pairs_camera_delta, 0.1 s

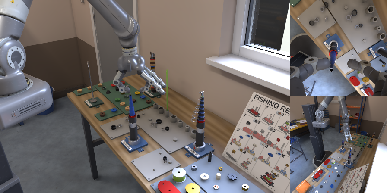R -44 -21 1146, 10 87 48, 99 -3 -14, 38, tips 0 -31 158, 30 122 159, 0 30 160, -30 121 160. Base. Camera 763, -4 -89 -46

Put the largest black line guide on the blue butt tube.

position x=+24 y=+15 z=+42 rotation rx=+2.1 ry=+10.2 rz=+5.1 grip=+3 thumb thumb_x=+0 thumb_y=-2 thumb_z=+0 index index_x=+0 index_y=+1 index_z=-1 middle middle_x=+0 middle_y=+1 middle_z=+0 ring ring_x=+0 ring_y=+3 ring_z=-3 | base forward=+0 left=+0 turn_left=+0.0
